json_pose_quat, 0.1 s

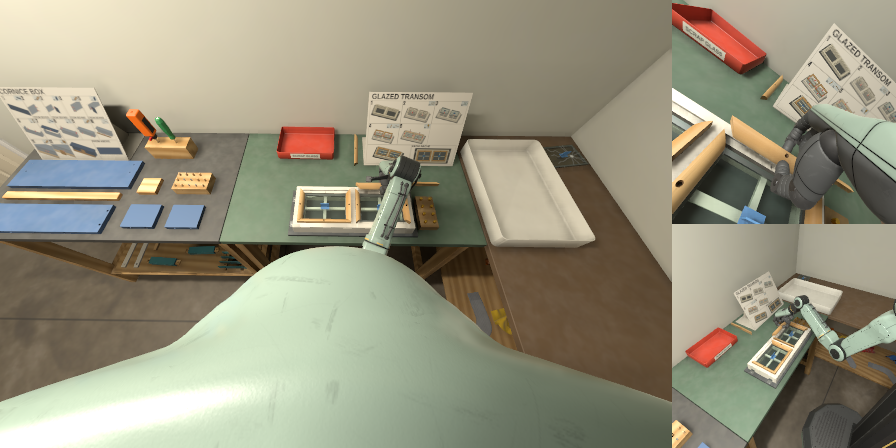R 655 -186 82, -2 0 -100, 100 -5 -2, 5, tips 22 38 129, 25 70 130, 8 54 76, -14 52 67. Base. Head 0 62. Camera 93 0 814, 47 0 -88, 0 -100 0
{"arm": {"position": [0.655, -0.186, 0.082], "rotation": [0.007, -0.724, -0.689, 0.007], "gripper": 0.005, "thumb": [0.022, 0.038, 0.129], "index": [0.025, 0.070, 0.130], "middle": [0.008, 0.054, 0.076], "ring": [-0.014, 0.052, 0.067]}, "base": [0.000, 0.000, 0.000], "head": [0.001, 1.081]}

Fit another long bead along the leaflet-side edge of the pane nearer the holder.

{"arm": {"position": [0.653, -0.186, 0.081], "rotation": [0.012, -0.724, -0.689, 0.008], "gripper": 0.000, "thumb": [0.023, 0.043, 0.127], "index": [0.025, 0.066, 0.128]}}
